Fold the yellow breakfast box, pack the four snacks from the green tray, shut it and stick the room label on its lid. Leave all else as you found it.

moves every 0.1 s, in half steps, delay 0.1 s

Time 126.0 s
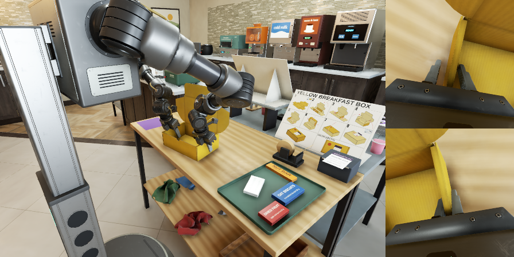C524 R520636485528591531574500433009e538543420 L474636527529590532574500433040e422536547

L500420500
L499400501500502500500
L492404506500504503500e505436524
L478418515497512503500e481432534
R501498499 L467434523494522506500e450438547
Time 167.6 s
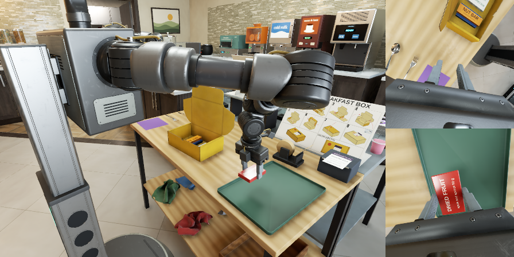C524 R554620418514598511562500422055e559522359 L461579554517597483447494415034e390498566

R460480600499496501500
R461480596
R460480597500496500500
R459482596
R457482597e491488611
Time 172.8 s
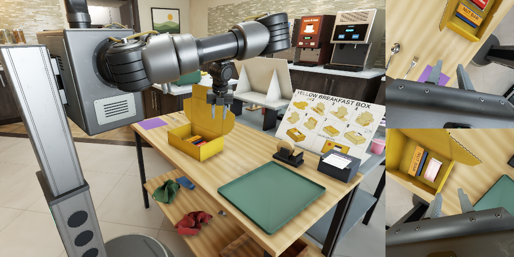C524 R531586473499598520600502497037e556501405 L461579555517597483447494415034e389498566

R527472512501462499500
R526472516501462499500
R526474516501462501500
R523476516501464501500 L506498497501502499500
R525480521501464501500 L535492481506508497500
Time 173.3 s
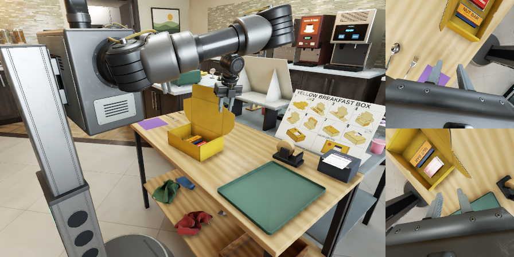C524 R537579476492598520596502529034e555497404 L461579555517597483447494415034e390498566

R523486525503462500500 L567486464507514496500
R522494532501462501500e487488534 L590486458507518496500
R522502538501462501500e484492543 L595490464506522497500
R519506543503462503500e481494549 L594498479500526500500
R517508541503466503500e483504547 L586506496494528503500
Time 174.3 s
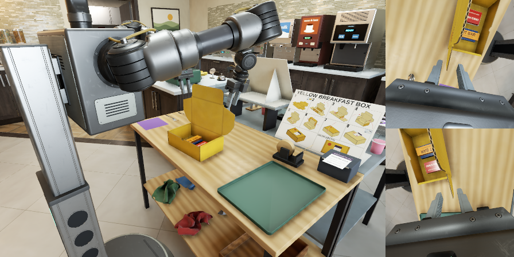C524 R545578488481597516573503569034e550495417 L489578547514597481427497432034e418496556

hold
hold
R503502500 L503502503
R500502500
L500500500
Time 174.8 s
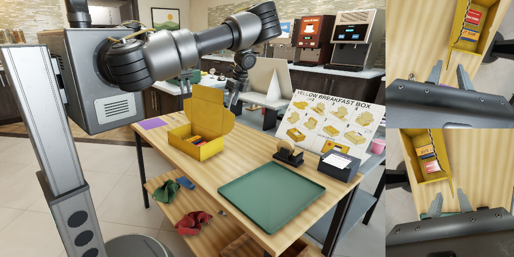C524 R545578488481597516573503568034e550495417 L489578547514597481427498432034e419496556

hold
hold
R503526500499498501494 L501528501497500500494
R504554501497498503500 L501554501496498502500
R501568501 L501568501
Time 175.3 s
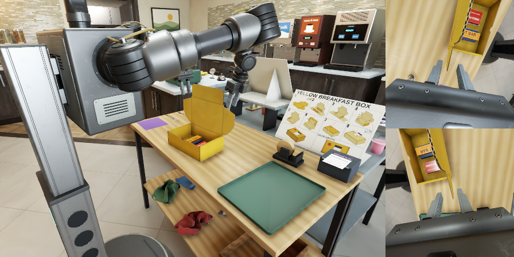C524 R545583488480597515572504569028e550498418 L489583547514597480427496431028e420500556

R501560501 L501558501499500501500
R499536499 L499536499
hold
hold
R499498499500500500472 L499498499500500500472
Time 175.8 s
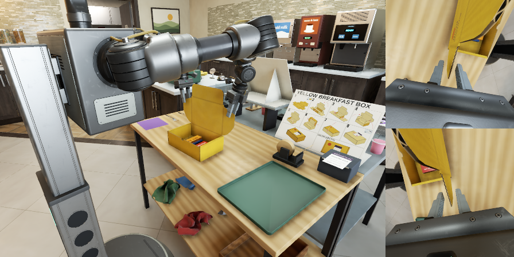C524 R545591488480597515572504569028e551503419 L489591547513597479427495431028e421505557

hold
hold
hold
hold
hold
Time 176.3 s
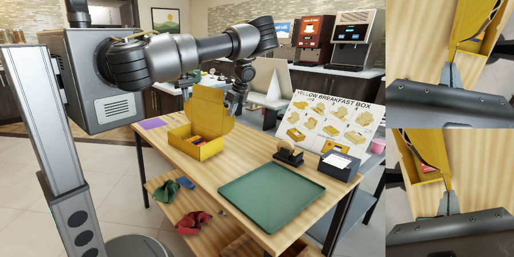C524 R545591489480597515572504569002e551503419 L490591547513597479427495431002e421505557

R499500499
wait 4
R497498497 L497496497
hold
hold
hold
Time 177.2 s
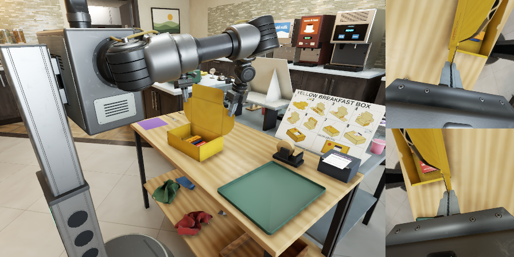C524 R545591488480597515572504569002e551503419 L489591547513597479427495431002e421504557

R496498496499516499500 L496498496500484500500
R490498493499530499500 L494498492500470500500
R487498490499538499500 L491498489500462500500
R484498490499538499500 L491496486500462500500
R486498492499538499500 L493498487500462500500
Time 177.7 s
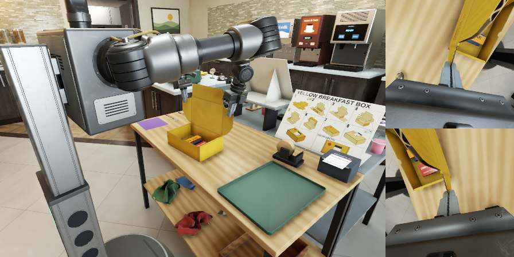C524 R543591487484597518585504553002e553504415 L488591546517597483442496418002e417506559

R486500495499538499500 L494498486500462500500
R486500495497538500500 L494498486501460501500
R484500496497538500500 L495498485501460501500
R484500496497538500500 L495498485500462500500
R484500496497538500500 L497498483500462500500
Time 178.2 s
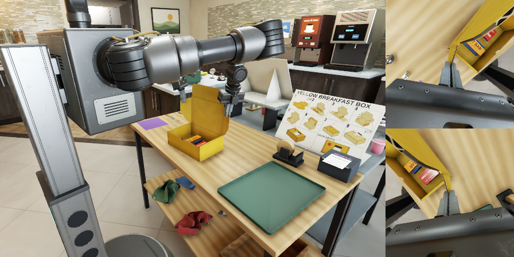C524 R540591486492597521597503523002e554506413 L487591542521597491473497404002e414507560

R483500498497540500500 L498498484500462500500
R484500499497540500500 L500498483500462500500e511496494
R483500500499538499500 L501498484500462500500
R483498500499538499500 L501498484500462500500
R484500502497538500500 L501498484500462500500
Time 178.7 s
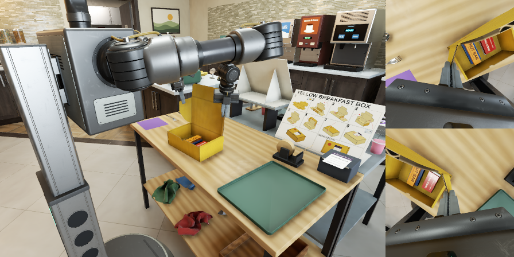C524 R536590485500598522599503489002e553507415 L486591539522598499506497400002e416507559

R485500505497538500500 L501498484501462501500
R485500505497538500500 L504498484501462501500
R485500505499538499500e487490529 L505500486500460500500e526490484
R485500505499538499500e482480530 L507498484500462500500e528476482
R486498506499538499500e481476532 L505498486500462500500e531480479
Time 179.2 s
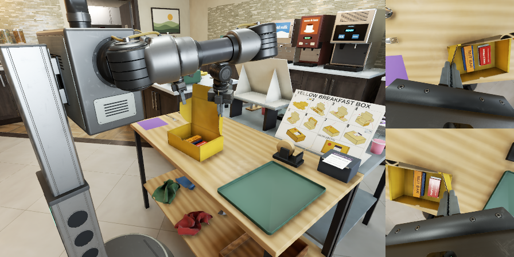C524 R532590486508598519590501457002e550505421 L487591535520598507539498408002e422505556

R487498507499538499500e480480533 L507498484501462501500e532478478
R486500509497538500500e478480534 L507498487500462500500e532478475
R488500510497538500500e475478535 L508498488500462500500e532480475
R489500509499538499500e475482535 L511498488500462500500e533484474
R489498509499538499500e474482533 L511498488501462501500e535482472
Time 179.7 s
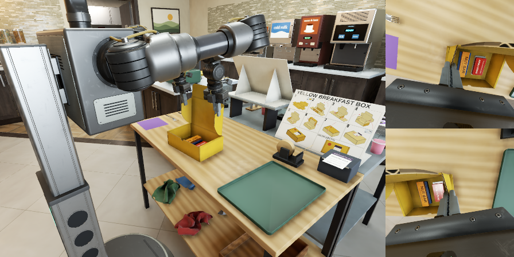C524 R529590489514598514571500429002e545500429 L489591532515598513567500426002e430501550

R489498512499538499500e471480536 L511498488501462501500e533482471
R490500513499538499500e473484535 L510498490500462500500e532484470
R492500512499536499528e472486532 L511498491500464500528e529480470
R495500509500524500500e482490519 L508498494500476500500
Re493494507
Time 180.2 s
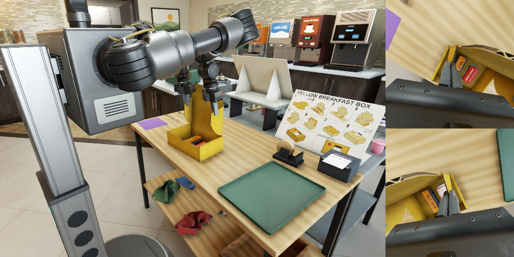C524 R527590491518598508545499411002e538496437 L492591530509598518587501451002e438496543

L500498497
hold
hold
R500494500 L500496500
R501470499500492500500 L499472501500508500500
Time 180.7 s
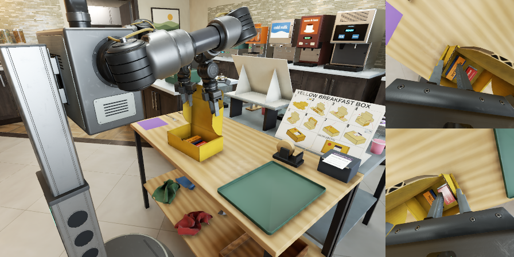C524 R527590491518598508543499410030e538496437 L492590529509598518588501452030e438496543

R504444496500484500500 L496444504500516500500
R506428494500480500500e501444473 L494426506500520500500
R504430493500482500500e492432473 L493430504499518499500
R501454496500488500500e491450483 L494454503500512500500
R501482499
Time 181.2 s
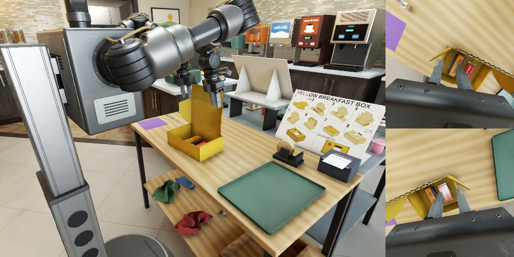C524 R528577490517598510555499416030e538484432 L491577530512598517581500441030e432486544

L501500501
hold
hold
hold
hold
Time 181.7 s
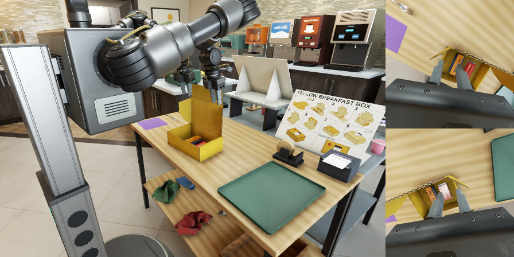C524 R528576491517598510555499417030e538483432 L491576531511598517580501440030e432486544

R497498500 L497500500
hold
hold
hold
hold
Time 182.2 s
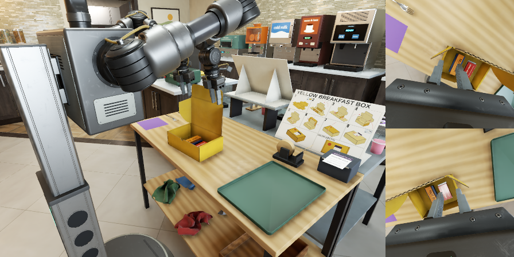C524 R528576491517598510555499417030e537483432 L491576531511598517580501440030e432486544

R501480501506494511493 L483502515491504489493
R507462504513488521485 L471504530484508479486
R510450507516486526500 L460504542480510472500
R506452508516486526494 L463504539478512471492
R506452508515486528500 L463502539478512474500
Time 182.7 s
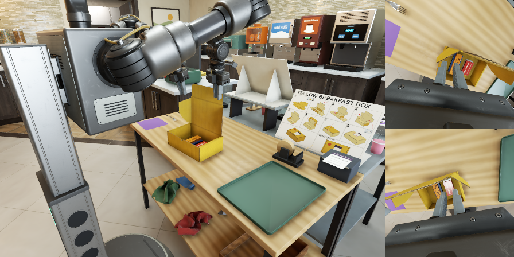C524 R529567492500598520561516423007e544482420 L484577537528596503575480437008e412492558

R507452507513486527493 L464504538478512474492
R506456511513486527500 L470506535478510474500
R499462521515488525500 L477512533480510472500e396548528
R488474544513492524500 L498524528481506474500
R478486564513494521500 L520540519482502475500
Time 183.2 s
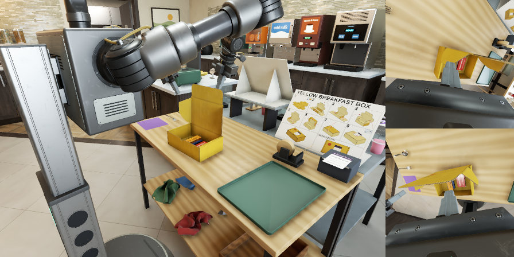C524 R529557497476592531563539433000e549485413 L478579546549586484562453436000e385504567

R469496581513496518500 L548558510482500475500
R471502583510498515500 L560564504484498476500
R479502557507500510500 L544546500490496485500
R489500523504500504500
hold
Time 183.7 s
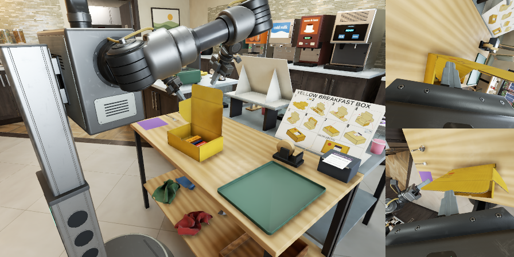C524 R524557513466587536559550437000e546490423 L488591548561575476554438443000e386518568

L500496494
hold
hold
R502502504
R502502504 L503502503
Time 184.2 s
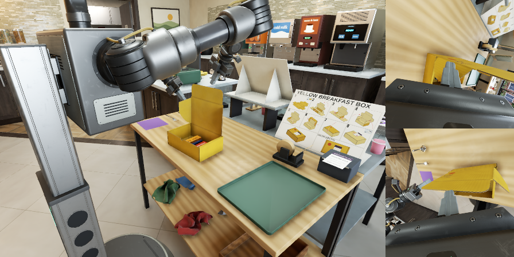C524 R524557512466586537559550437000e546490422 L488590547561575476554438443000e386518568

R503502503 L504502501
hold
hold
hold
hold
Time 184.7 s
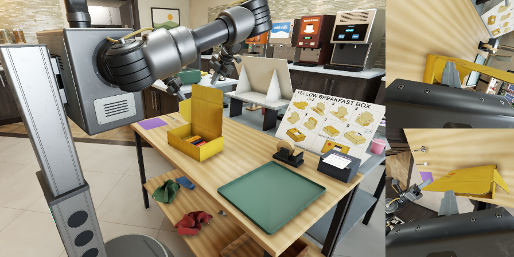C524 R524557512466586537559550437000e546490423 L489591547561575476554438443000e387518568

R497506497
R496514496
R496520496e501504499
R496520496500498500500
R494514494
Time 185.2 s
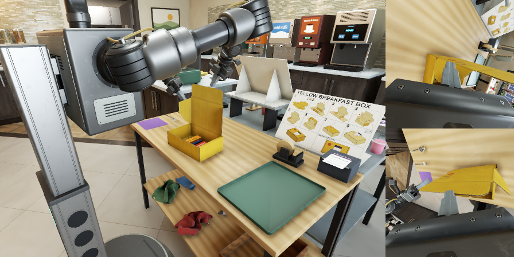C524 R524560512466586537560550437000e546491423 L489591547561575476554438443000e387518568

R490512490
R484516485500502500500
R480520481501502499500
R475526477
R472534474500502497500
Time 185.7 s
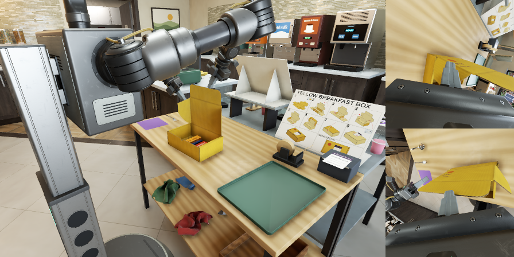C524 R519561508466586539560551438000e549492418 L488590547561575476554438443000e387518568

R471544472501504496500
R472554471503504494500
R474568472500504494500
R478572479500504494500
R483564483503504494500
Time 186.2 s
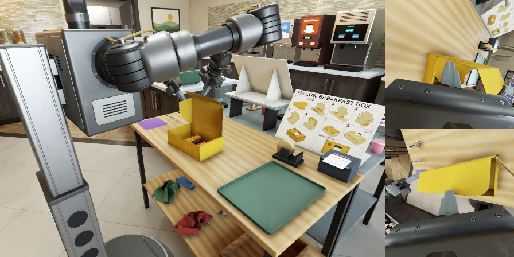C524 R512571501471586542560550438000e552498414 L488591548561575476554438443000e387518568

R487562485506504494500 L501498499
R494562492506506494500
R503560500504506493500
R510558510504504493500e499532513
R517552514506504494500
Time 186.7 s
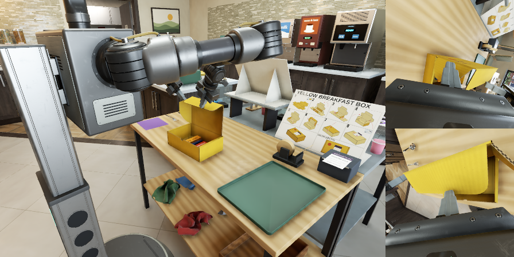C524 R511585500477585547560550438000e554508415 L488591547561575476554438443000e387518568

R520542516504504496500
R519532515503504497500
R512520511
R501508501500502497500
R484494485
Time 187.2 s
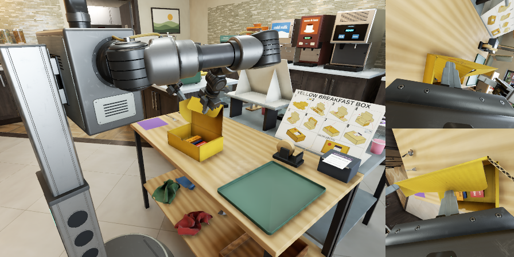C524 R514592503480585549560551438000e553512416 L489591547561575476554438443000e387518568

R468480467503502497500 L499500501
R461460460503502497500
R468450458503502497500
R500462450504502498500e513472454
R538488437506502503500e525494416
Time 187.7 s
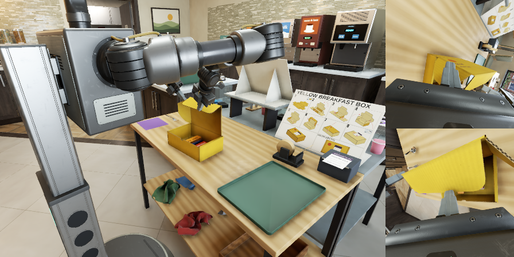C524 R508583493483584552560551438000e555506410 L488591548561575476554438443000e387518568

R563500428506500506500
R567502426506500506500
R566502428507500504500
R562502438507502504500
R561506462506502503500
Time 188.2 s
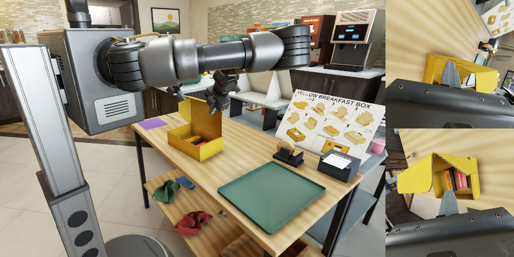C524 R524584476481580557557556440000e561510382 L489591547561575476554438443000e387518568

R563512489506502503500
R564520522506502503500
R566526549506502503500e501518525
R565528565506500503500e501518545
R561524564504500501500e500518550
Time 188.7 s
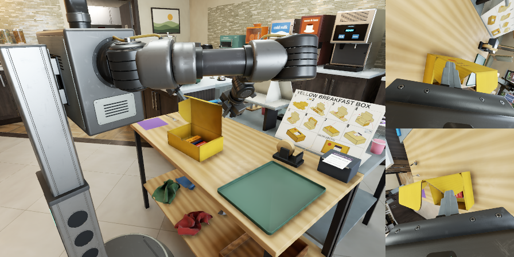C524 R538588480479577561555560442000e561515378 L489591547561576476554438443000e387518568

R539516540504502501500e499514530 L501500499
R515504517 L501498499
hold
hold
hold
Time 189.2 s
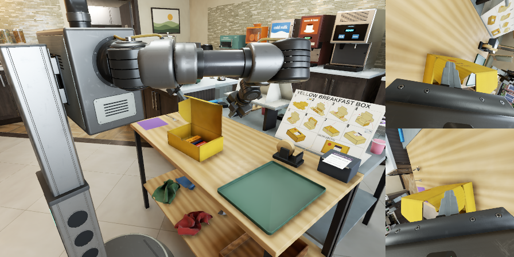C524 R545591487479575563554562443000e561517384 L489591547561575476554438443000e387518568

hold
hold
R499498499
L499500499
hold
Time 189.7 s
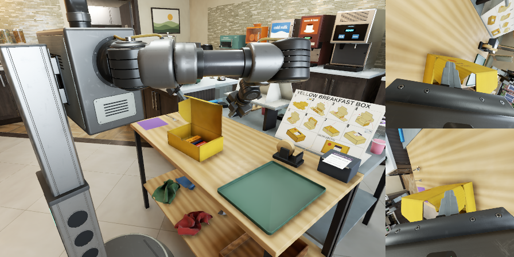C524 R545590487479575563554562443000e561517384 L489591547561575476554438443000e387518568

hold
hold
R482500502 L498498482
R462500502 L495496462
R451500505 L496496449
R452500510 L500498450501502501500
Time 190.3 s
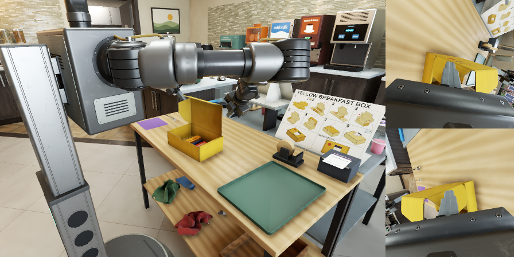C524 R540590487479575562554562443000e561517385 L488590543561575476554438443000e387518568

R455502512 L506502453
R459504511 L510504457
R460510495 L498510459
R461518480 L481516462e497508500
R464524468 L468522464e484514502
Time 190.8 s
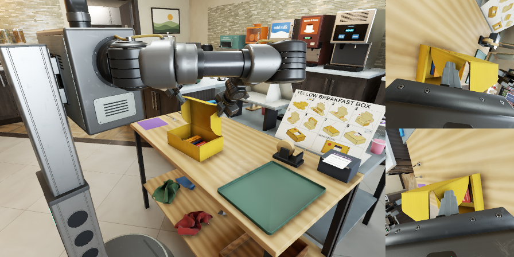C524 R530592488480575563554562443000e560519387 L488591532560576476554439442000e389519568

R464530468 L467528465e486520500
R467534471 L468534467e486522500
R468538472 L471538470
R470542474 L472542471
R474544475 L475544474
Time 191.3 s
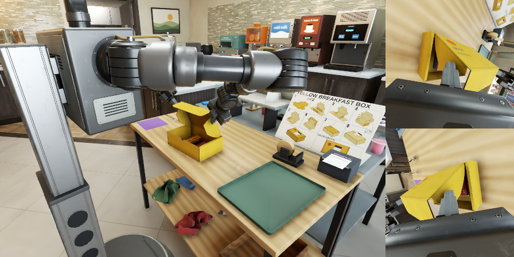C524 R522599481480575563554562443000e560525383 L480598524561576476554439442000e385524568

R477546478 L478546476
R480546481 L478548479
R483548483e496526502 L483550483
R484550488e496528502 L484552485
R487552490e494534500 L487552488
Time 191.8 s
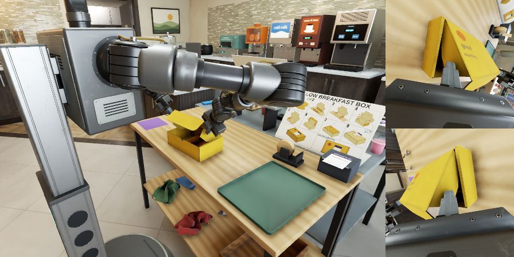C524 R516610475479575563554562443000e559533382 L474610519560576476554439442000e383533567

R491548489e493536496 L488550492
R507534481e495522485 L483534506
R518518473e499506469 L475516520
R528506468e499498463 L468506528
R525504468 L470504526
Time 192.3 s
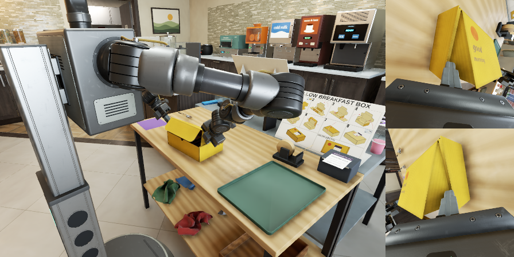C524 R517619471479575563554562443000e559537377 L470619520560576476554439442000e378538566

R518502478 L479504519
hold
R503500500
hold
hold
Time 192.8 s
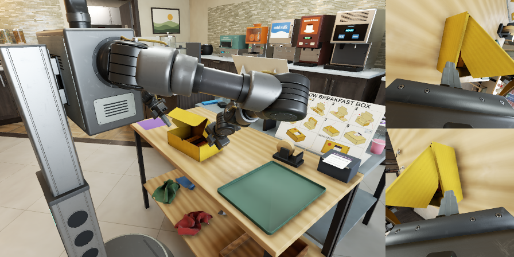C524 R520619468479575563554562443000e559537374 L466619523560576476554439442000e375537566

hold
hold
L499498499
L499496499
R499500499 L499498499
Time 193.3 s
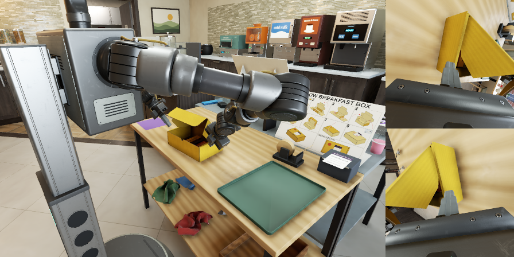C524 R520619468479575563554562443000e559537374 L466619523560576476554439442000e375537566

hold
hold
hold
R493460493499500499500 L526490528500500503500e524482504
R484420488500502497500 L551482554499502507500e547468506
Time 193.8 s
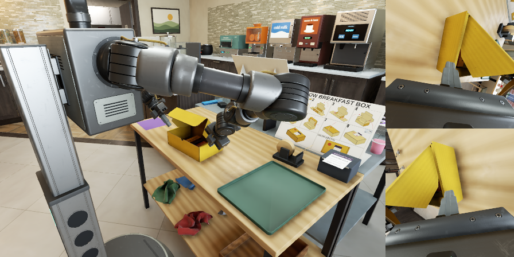C524 R520617467479576562554562443000e559535373 L467619525560576476554439442000e376536567

R478396485 L568476573499504507500e560464504
R477400484500502497500 L567480572497504509500e562466501
R476406491500504500500 L567478572500504508500e566472497
R473418499500508503510 L565478568500504508500e569474494
R472436512497514509500 L566482552500504511500
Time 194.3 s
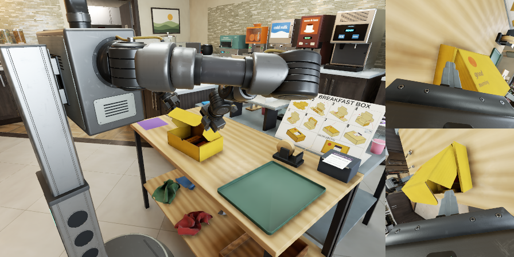C524 R515595464482575563553561442000e560523370 L483614541554580473556442441000e388530567

R469456521496518513517 L569490529503504514500
R467472532495524517500 L573498495508504518500
R464482538495528520509 L574506466510504524500
R466486539495530523500 L574510449512506525500
R466488539495530523509 L572512442513506527500
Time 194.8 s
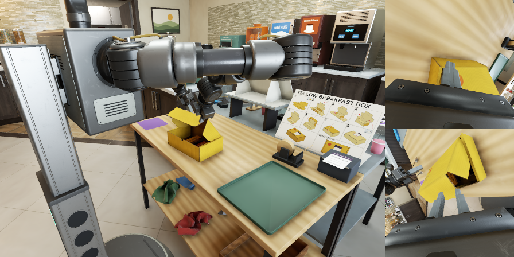C524 R506586472485575564529565430026e561514386 L502613541538589475562455436000e419524558

R464488540495528520500 L569516439513504524500
R464488540495528520509 L568520437512502520500
R463486542496530521500e481468578 L563532436510502515500
R463488542495530523509 L556538438510502512500
R466488542493530521500 L534526458
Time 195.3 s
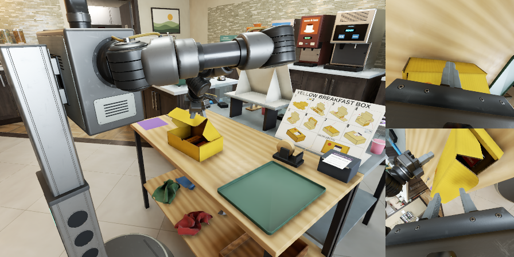C524 R498583481487575564501565424051e558510402 L518618526523596482566471431000e443525541

R464488540493530521509
R463486542496530521500
R464488540495528520500 L497500503
R478492526496518513500
R493496507
